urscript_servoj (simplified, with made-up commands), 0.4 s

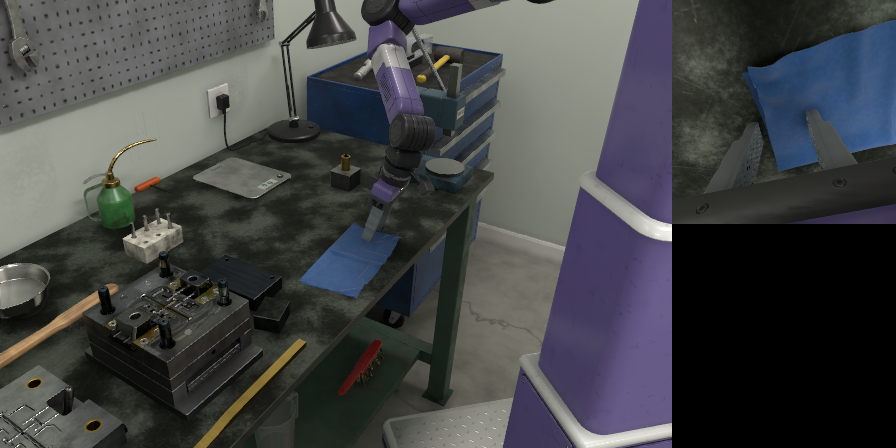R joints -36 75 -140 124 -150 72 -44, 339 323 16, 15 23 -96, -76 65 4, 47. Torso joints 607. Camera -808 672 734, 84 -19 -51, -22 -98 1
servoj([-0.6351, 1.3051, -2.4478, 2.1700, -2.6208, 1.2549, -0.7694])
rq_move(147)
set_torso([0.607])

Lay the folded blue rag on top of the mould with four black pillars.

servoj([-0.6700, 1.2900, -2.4154, 2.1421, -2.5987, 1.2595, -0.7732])
rq_move(255)
